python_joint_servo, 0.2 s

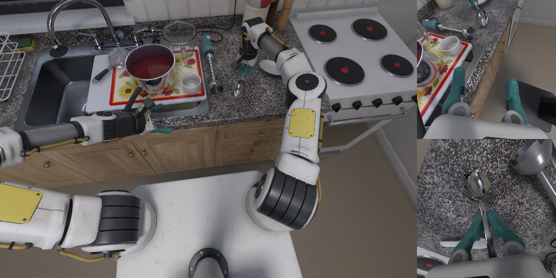R joints 33 83 76 52 104 -83 -131, 613 -243 100, 0 0 -100, 53 85 0, 0. L joints 87 48 77 146 36 10 40, 380 93 167, 42 -68 -60, -90 -24 -35, 72. Torso joints 761. Camera 6 -8 733, 44 -6 -89, -13 -99 0
right.servo_j([0.584, 1.457, 1.326, 0.900, 1.812, -1.456, -2.289])
right.gripper.move(0.000)
left.servo_j([1.515, 0.830, 1.349, 2.540, 0.626, 0.173, 0.692])
left.gripper.move(0.072)
torso.move(0.761)

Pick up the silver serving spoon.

right.servo_j([0.593, 1.452, 1.319, 0.904, 1.821, -1.453, -2.123])
